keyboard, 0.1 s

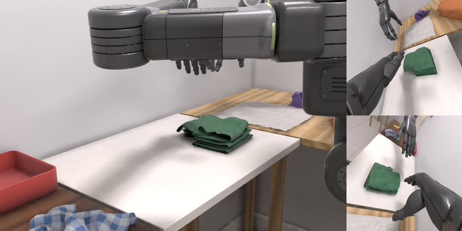R 179 200 1293, 0 100 -1, -80 0 -60, 96, tips 15 -12 123, 21 104 125, 4 106 126, -13 107 122, -28 103 103. L 52 213 1037, 0 100 0, -23 0 -97, 29, tips 56 -104 74, 27 -143 97, 4 -153 102, -18 -145 97, -40 -125 83. Base. Camera 408, 0 27 96, 100 1 0

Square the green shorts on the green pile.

esc
